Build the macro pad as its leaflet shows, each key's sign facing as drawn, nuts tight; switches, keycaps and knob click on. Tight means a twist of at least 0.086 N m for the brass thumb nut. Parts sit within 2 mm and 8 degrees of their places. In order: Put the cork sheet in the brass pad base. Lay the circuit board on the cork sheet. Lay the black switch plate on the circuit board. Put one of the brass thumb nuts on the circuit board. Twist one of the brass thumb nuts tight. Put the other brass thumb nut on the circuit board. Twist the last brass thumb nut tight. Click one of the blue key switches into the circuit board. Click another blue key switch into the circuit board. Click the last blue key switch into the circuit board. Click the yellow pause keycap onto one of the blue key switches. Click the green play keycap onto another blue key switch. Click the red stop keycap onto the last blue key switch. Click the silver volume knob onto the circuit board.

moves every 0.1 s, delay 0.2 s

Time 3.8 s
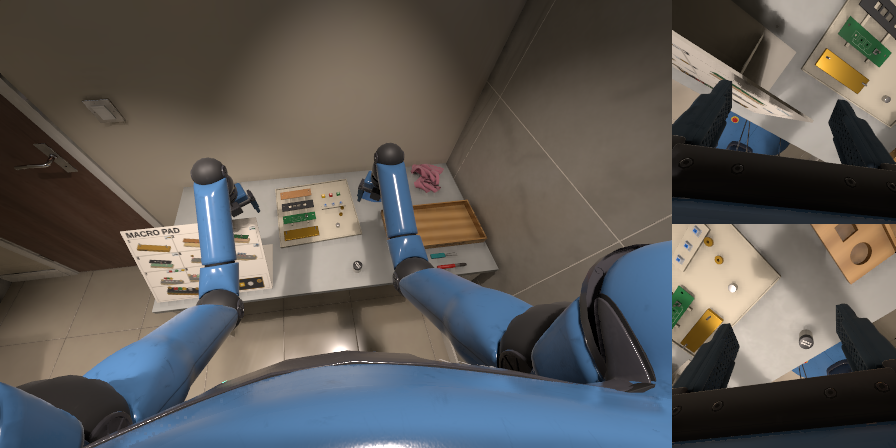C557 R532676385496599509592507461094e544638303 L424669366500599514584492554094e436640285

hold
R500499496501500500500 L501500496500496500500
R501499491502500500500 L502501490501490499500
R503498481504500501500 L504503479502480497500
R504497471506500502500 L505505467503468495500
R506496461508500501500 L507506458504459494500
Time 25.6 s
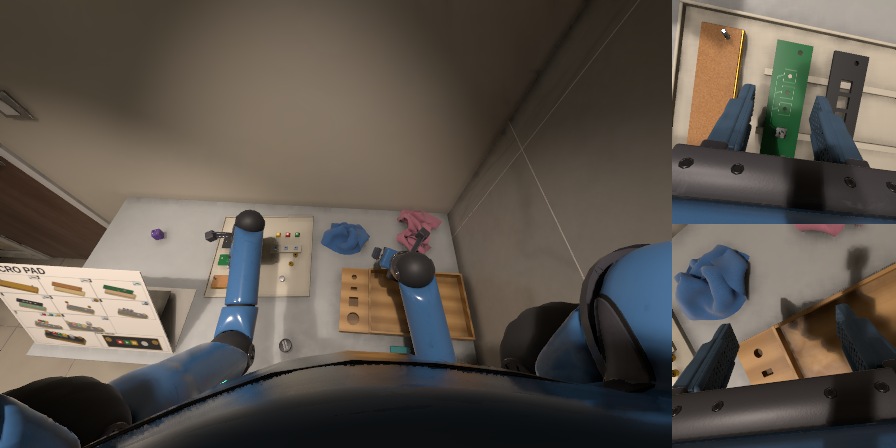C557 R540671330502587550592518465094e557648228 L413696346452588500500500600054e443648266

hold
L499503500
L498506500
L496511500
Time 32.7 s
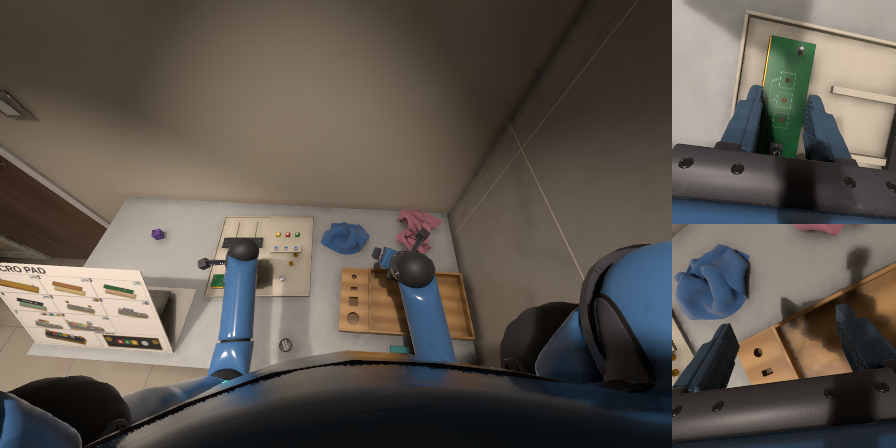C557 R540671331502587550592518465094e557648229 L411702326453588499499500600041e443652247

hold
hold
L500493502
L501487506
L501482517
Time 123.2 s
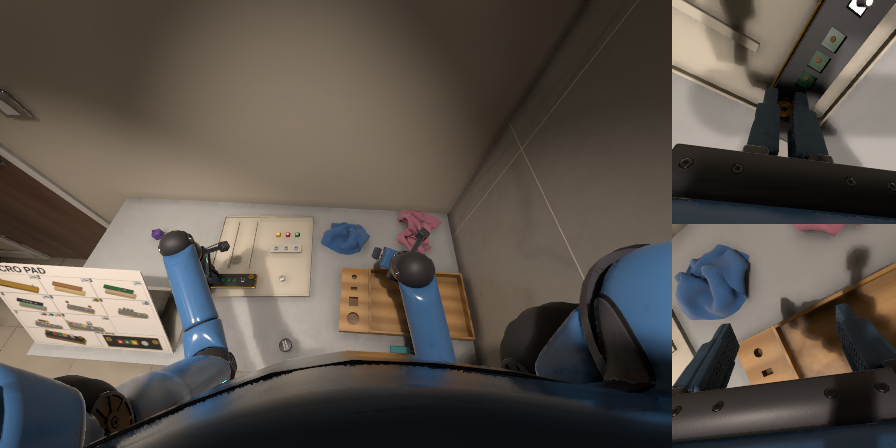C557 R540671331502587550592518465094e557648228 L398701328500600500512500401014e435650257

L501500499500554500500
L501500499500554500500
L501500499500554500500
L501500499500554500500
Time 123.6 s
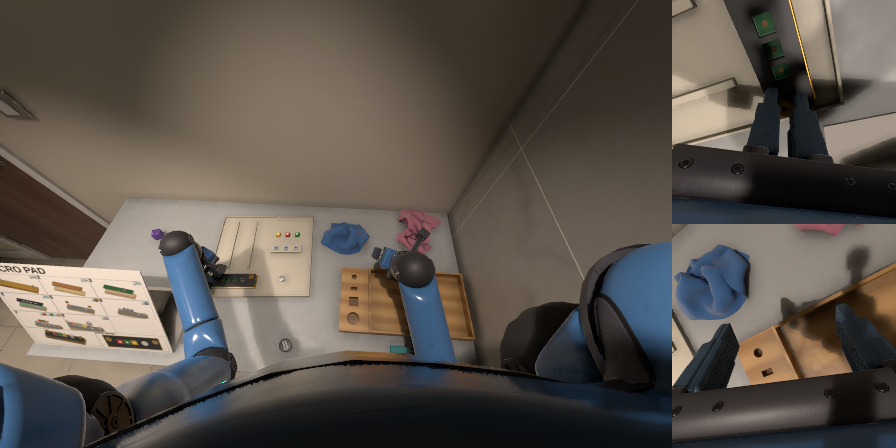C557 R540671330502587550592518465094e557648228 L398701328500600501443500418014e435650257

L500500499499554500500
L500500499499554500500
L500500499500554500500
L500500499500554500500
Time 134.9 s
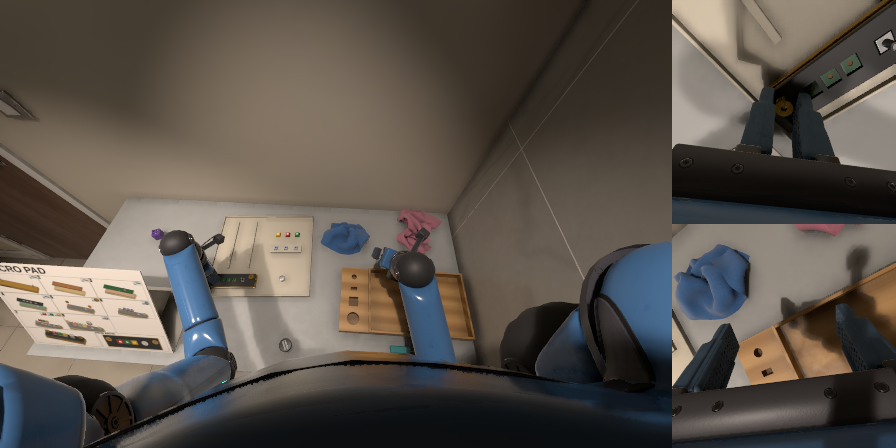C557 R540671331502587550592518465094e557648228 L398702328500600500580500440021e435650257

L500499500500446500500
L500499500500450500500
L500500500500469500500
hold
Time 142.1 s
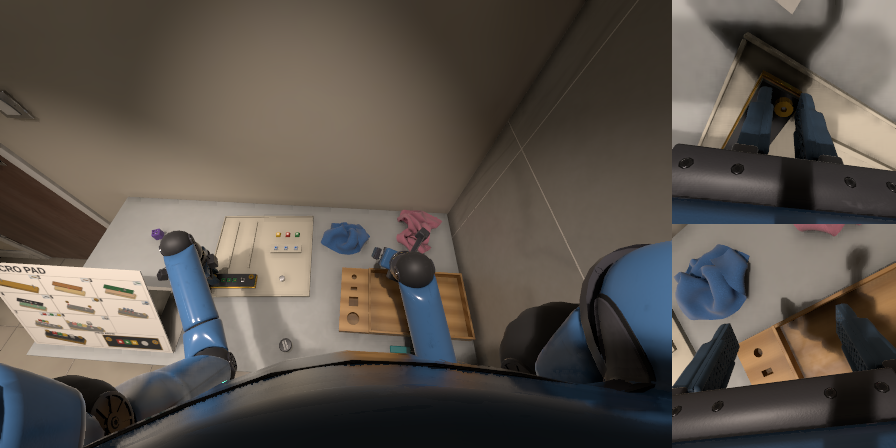C557 R540671331502587550592518465094e557648228 L398702328500600500465500594024e435650257

L500499500500500500493
hold
hold
hold
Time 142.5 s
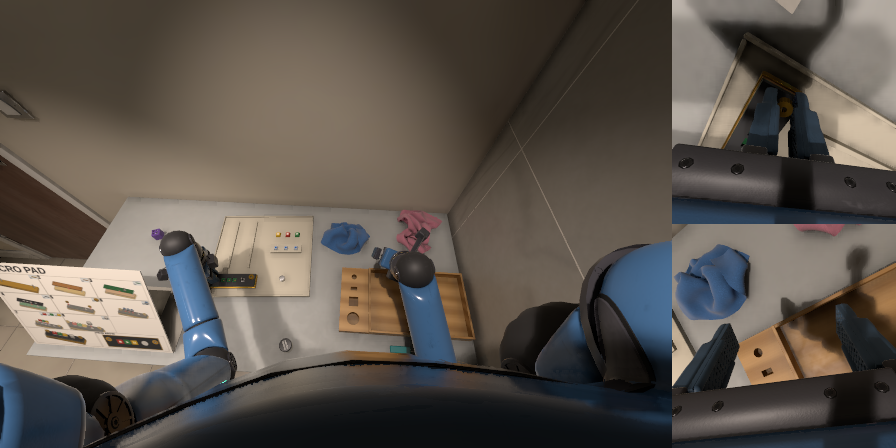C557 R540671331502587550592518465094e557648228 L398702328500600500465500594015e435650257

L500499500500500500495
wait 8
L500499500500502500500
L500499500500506500500
L500499499500510500500
L500500500500499500500
hold
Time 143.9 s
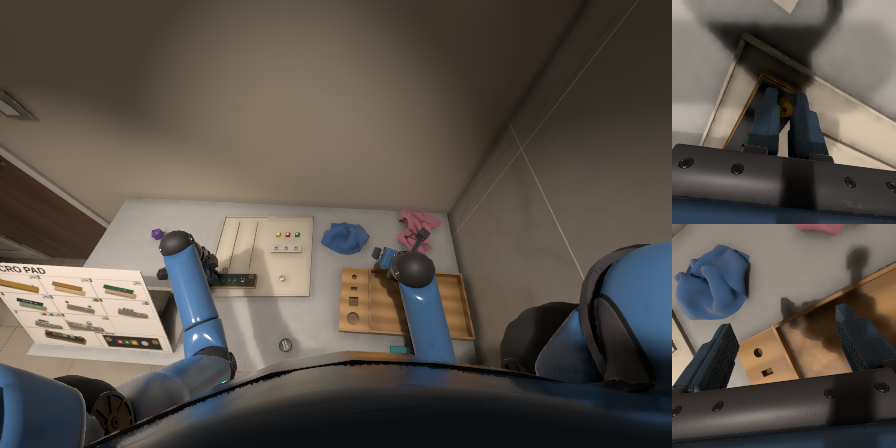C557 R540671330502587550592518465094e557648228 L398702328500600500469500595015e435650257

hold
hold
hold
L500500500500500500510
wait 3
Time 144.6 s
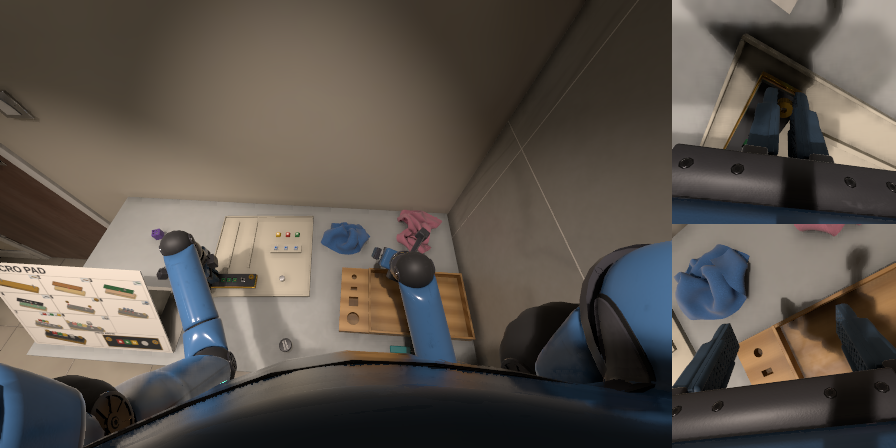C557 R540671331502587550592518465094e557648228 L398702328500600500468500595014e435650257

hold
hold
hold
L501495500
L503489502501498500491
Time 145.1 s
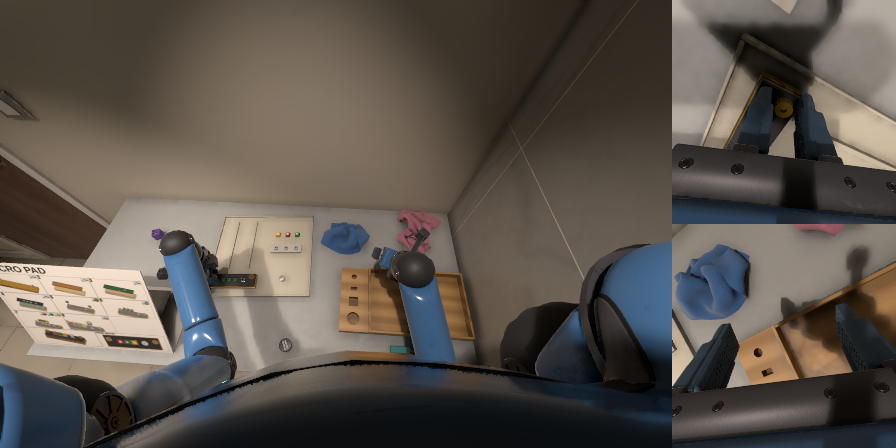C557 R540671331502587550592518465094e557648228 L398702328500600500468500595024e435650257

L511487507503491500500
L520487513506484499500
L531492521510477498500
L539497528512470497500
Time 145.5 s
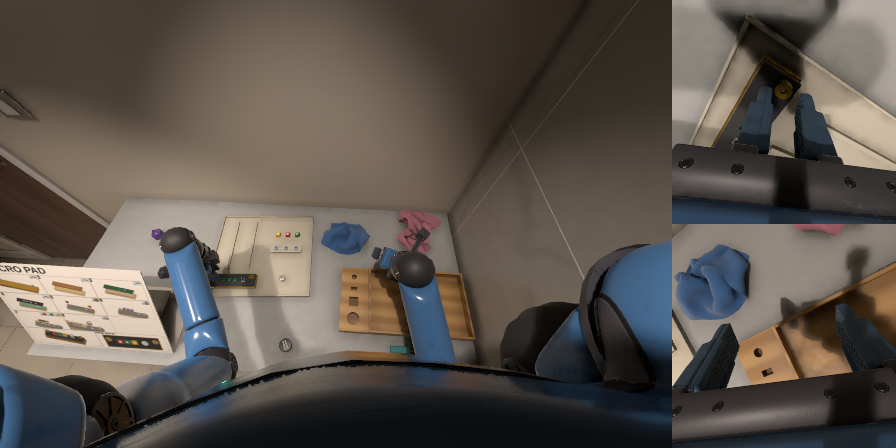C557 R540671331502587550592518465094e557648228 L403697331500600505455496589020e436650256

L544500530513466495500
L545500532515465493500
L545500532515466491500
L545499531515467489500
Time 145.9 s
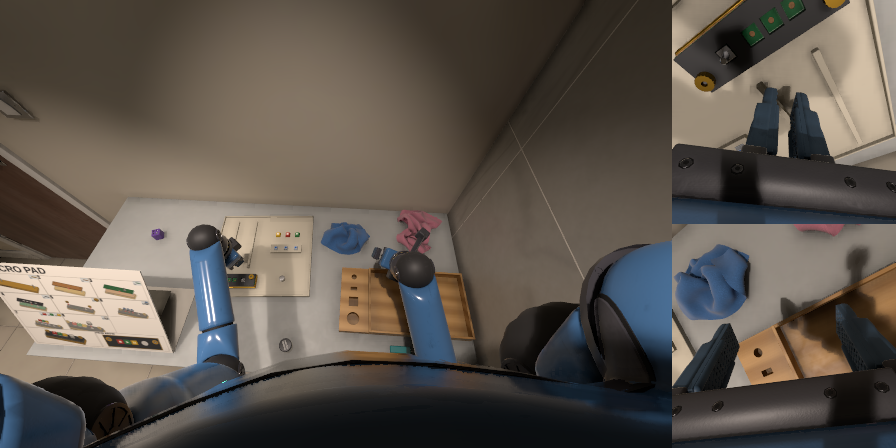C557 R540671331502587550592518465094e557648228 L422696344499597525418485555015e441651253

L542499530514469488500
L537500526512474488500
L526500519509482490500
L516500511506489494500
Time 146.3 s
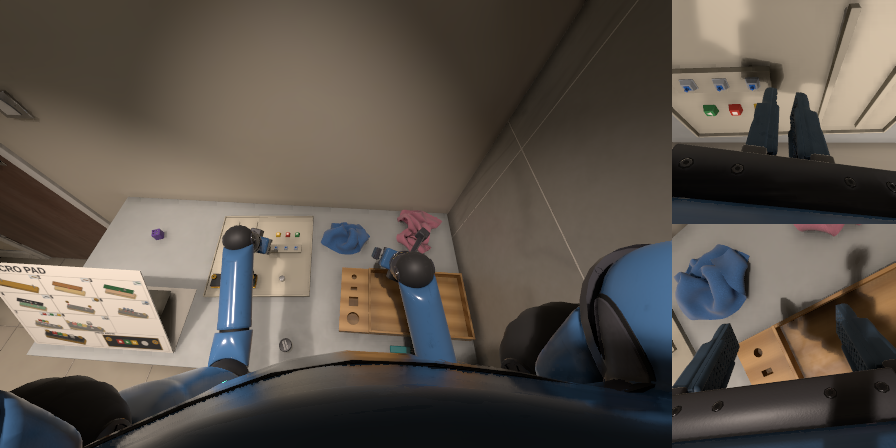C557 R540671331502587550592518465094e557648229 L438696356499591542401493514015e443651252

L508500505503495497500
hold
hold
L500503500500501500500
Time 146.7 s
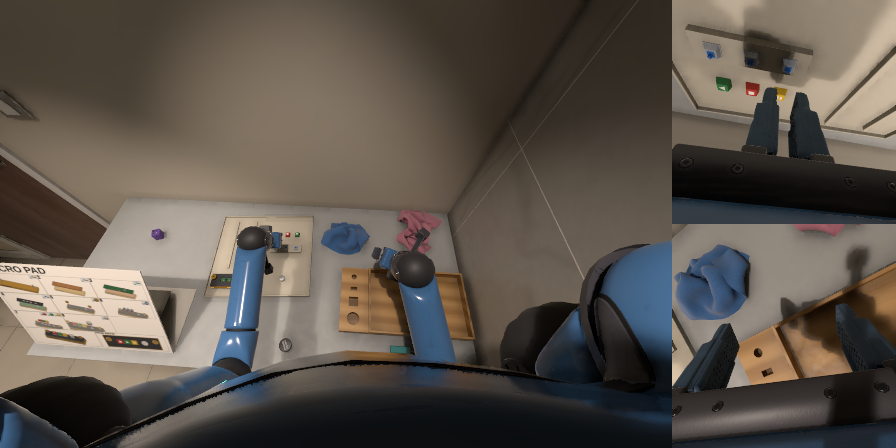C557 R540671331502587550592518465094e557648228 L445696360499588548400500499015e444651252

L500507501500502500500
L500511502501503500500
L501514501501504500500
L501511500
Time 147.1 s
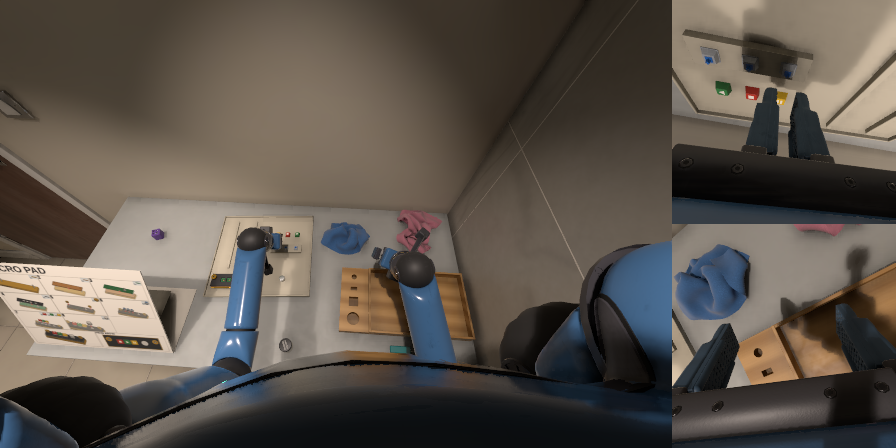C557 R540671331502587550592518465094e557648228 L445698361500587548400500501015e444651252

L500505500
L500502500
hold
hold
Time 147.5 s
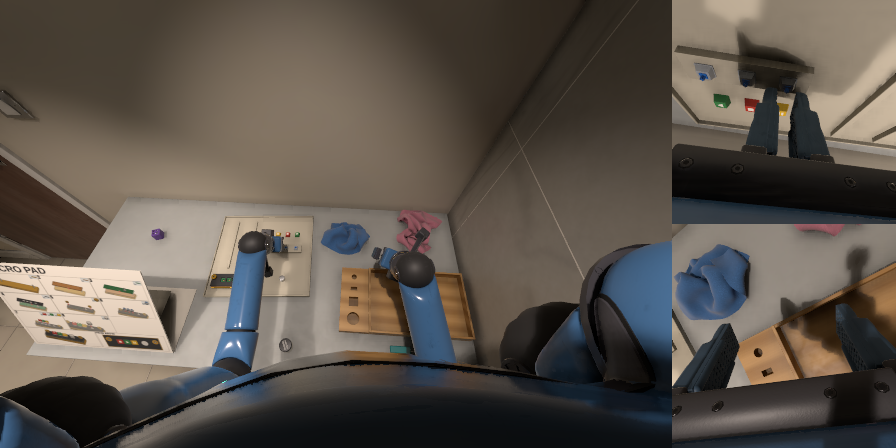C557 R540671331502587550592518465094e557648228 L445702361502587549400500504015e444651252

L500499500500500500484
hold
hold
hold
hold
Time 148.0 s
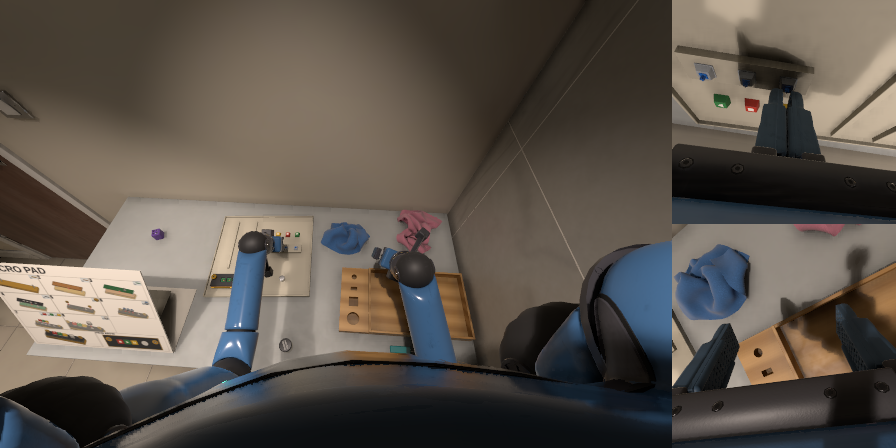C557 R540671331502587550592518465094e557648228 L445702361502587549400500504003e444651252

hold
L500495500
L499489499
L494484494
L488482488
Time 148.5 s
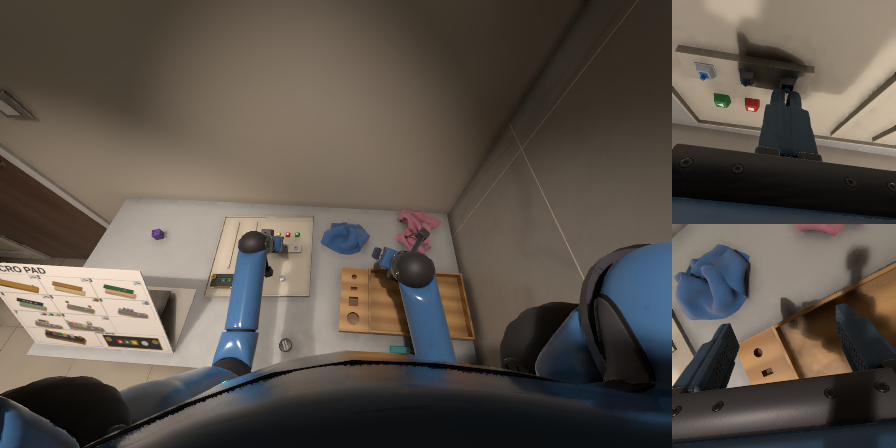C557 R540671331502587550592518465094e557648228 L445701361502587549400500504002e444651252

L478488479500499500500
L468495470
L462499464500498500500
L460500462
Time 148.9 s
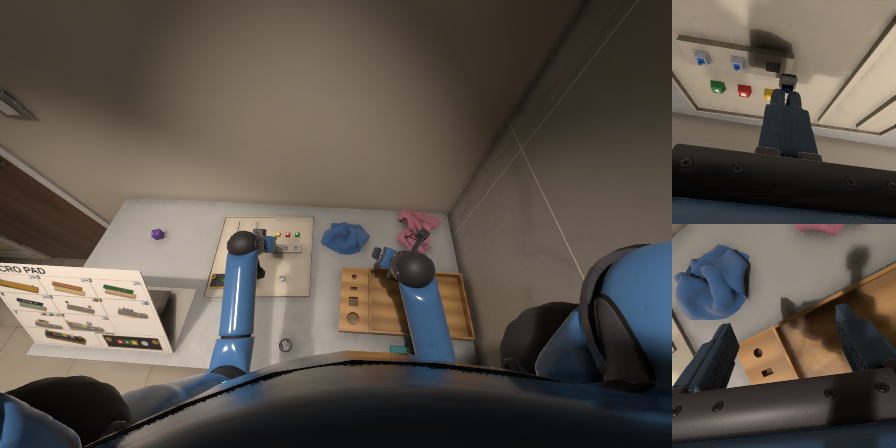C557 R540671330502587550592518465094e557648228 L439695355502587549400500503002e443652247

L462500463500498501500
L467500468500498501500
L476500477
L485501486500499500500
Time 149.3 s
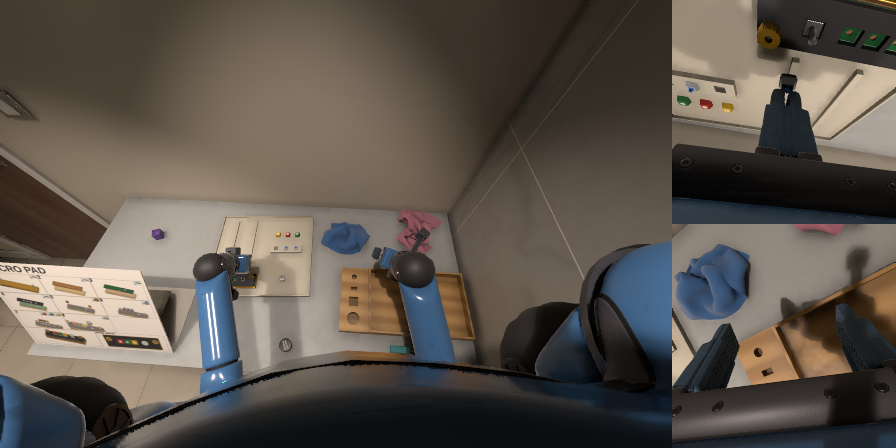C557 R540671331502587550592518465094e557648229 L422695339501587549400500501002e446652234

L493501494
hold
hold
hold
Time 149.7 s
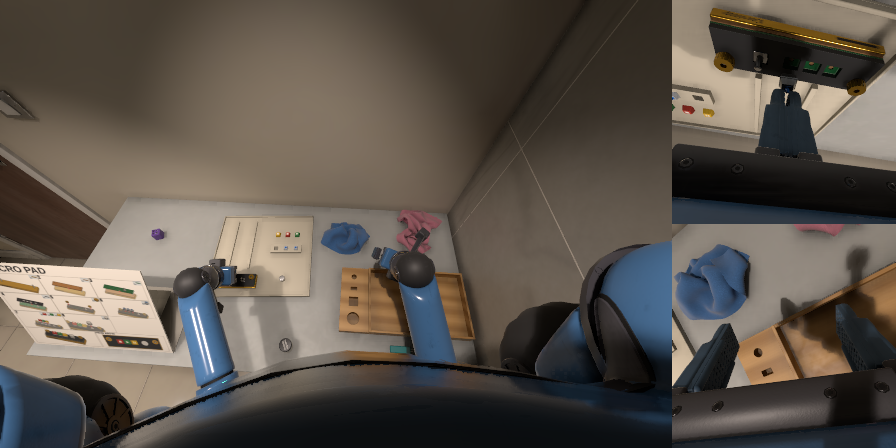C557 R540671331502587550592518465094e557648228 L415695332500587550400500499002e448652230

L500500497
L500501494
L500502494500501500500
L500503497
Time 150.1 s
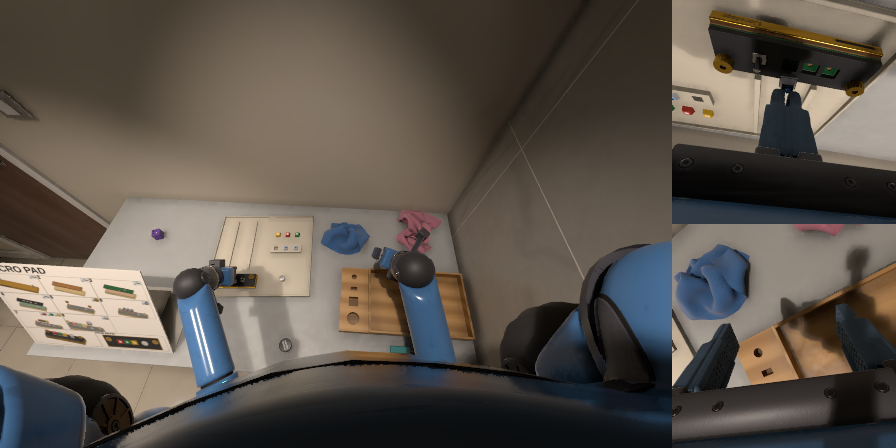C557 R540671331502587550592518465094e557648228 L415695330500587550400500499002e449652229

L500505499
L500506499
L500505500
L500504500
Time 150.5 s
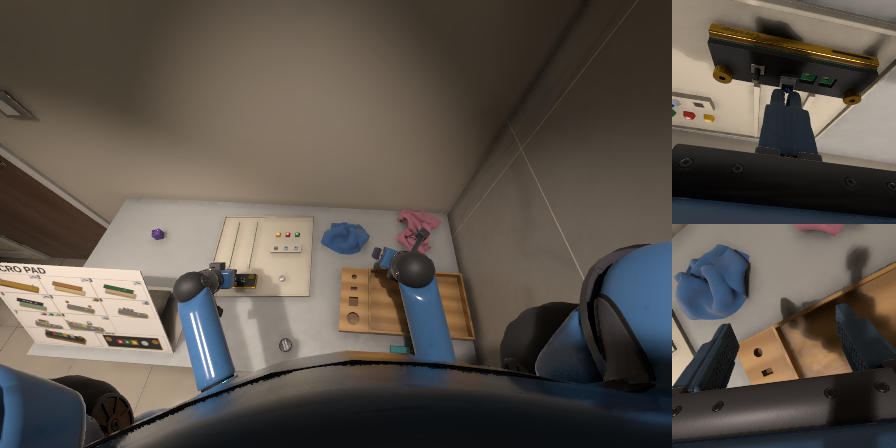C557 R540671331502587550592518465094e557648228 L415697329500587549400500500002e449651229

L500506500
L500509500
L500510499
L500511499
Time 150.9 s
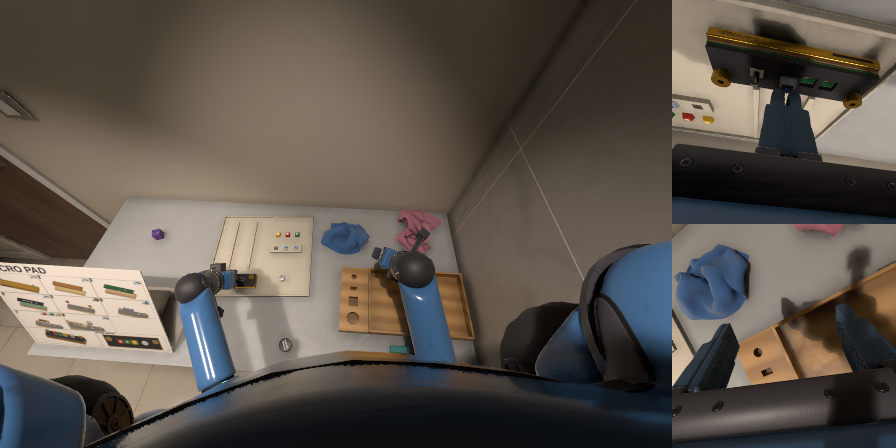C557 R540671331502586550592518465094e557648229 L414698330500586550400500500002e449652229

hold
L500510497
hold
hold
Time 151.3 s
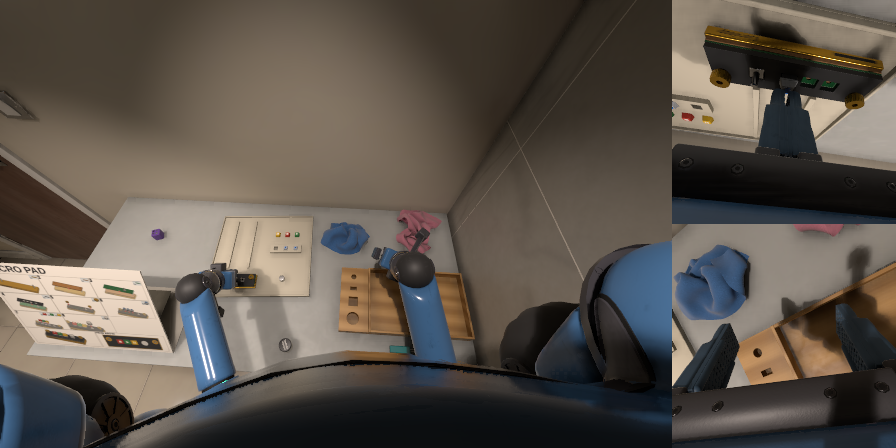C557 R540671331502586550592518465094e557648229 L414698331500586551400500500002e449652229

L500511497
L500512497
L500513497
L500514497
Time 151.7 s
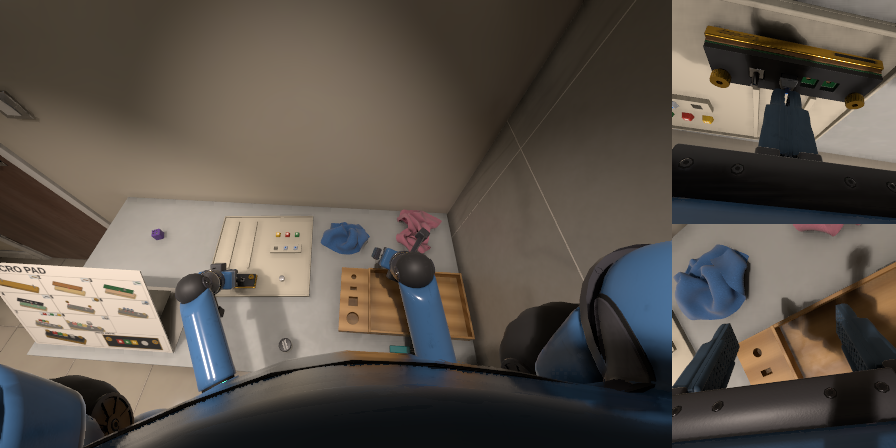C557 R540671331502586550592518465094e557648229 L414698331500586551400500500002e449651229

hold
hold
L500510497
L500506498
L500502498
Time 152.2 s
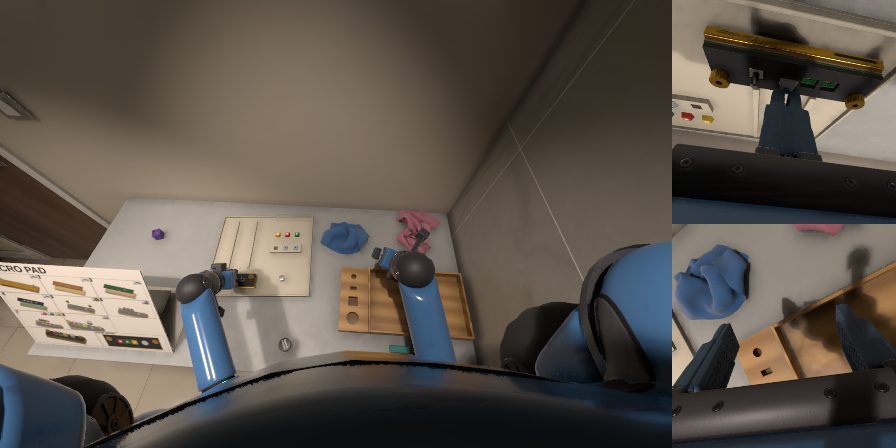C557 R540671331502586550592518465094e556648229 L414698331500586552400500500002e448652229

L500499499
L500498499
hold
hold
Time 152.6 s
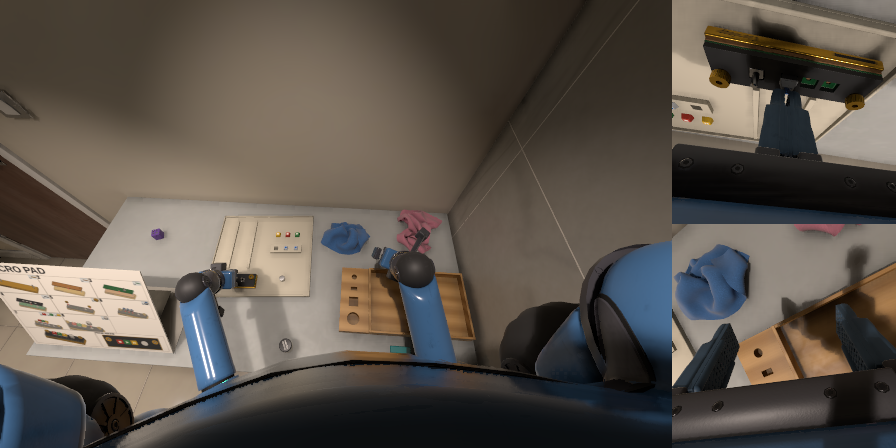C557 R540671330502587550592518465094e557648228 L415698330500587550400500500002e449651229

hold
L500499501
L500497501
L500495500
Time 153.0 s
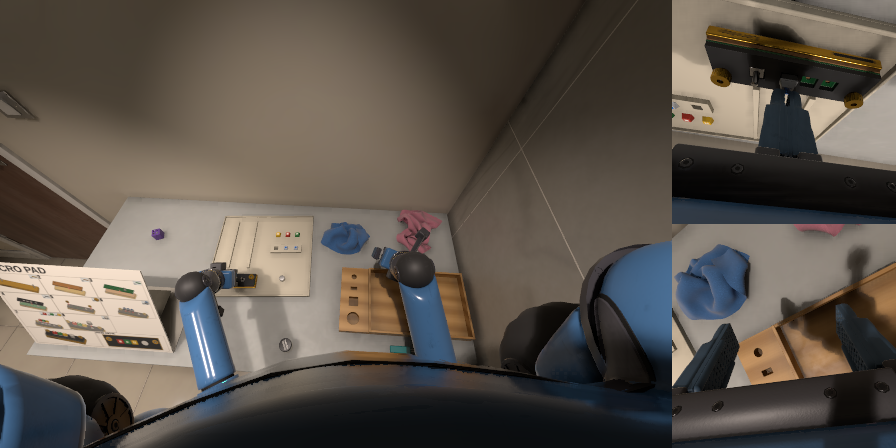C557 R540671331502586550592518465094e557648229 L414698330500587549400500500002e449652229

L500494499
L500495499
L500496500
hold
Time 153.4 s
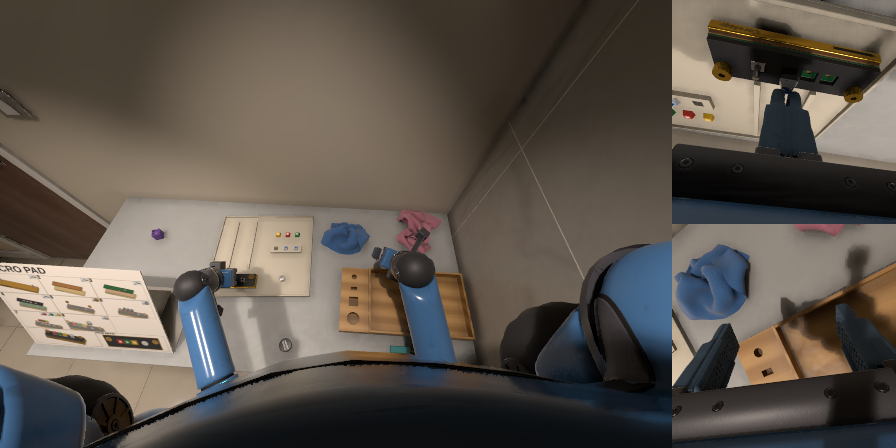C557 R540671331502587550592518465094e557648228 L415696330500587550400500500002e449652229

hold
hold
L500500500501495500500
L499500499502490501500
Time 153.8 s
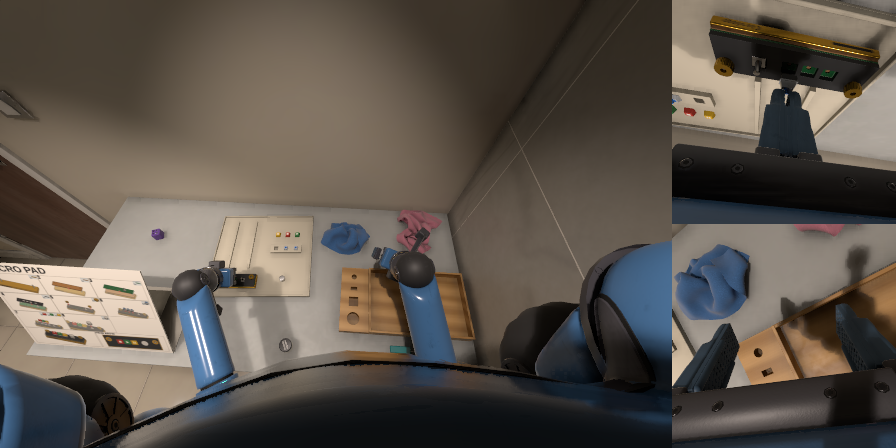C557 R540671331502587550592518465094e557648228 L415695330500587549400500500002e449652229

L499500498504481501500
L499500498507473501500
L499500497507469503500
L498500496507467504500
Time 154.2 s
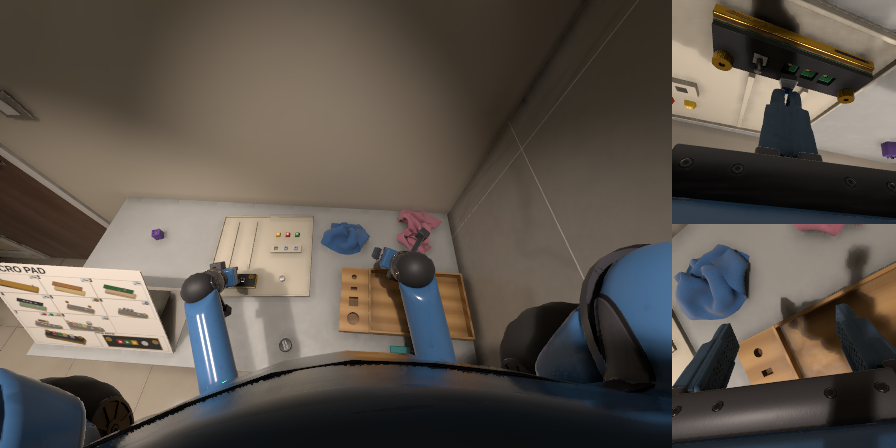C557 R540671331502587550592518465094e557648228 L414695330485584553404500472002e450651223

L498500497507466505500
L498501497506466505500
L497500498506465506500
L497500498505463507500
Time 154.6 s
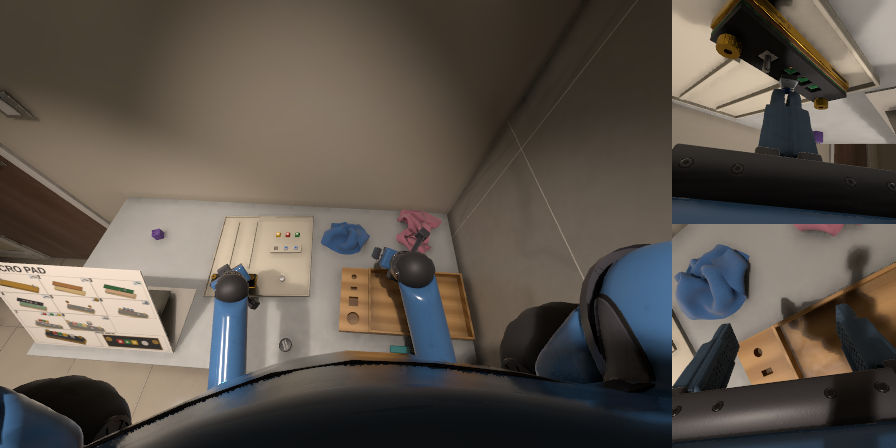C557 R540671331502587550592518465094e557648229 L413695329457577546426499433002e446650221

L498500497504463508500
L498499497503466508500
L499499498501472506500
L499500498500481504500
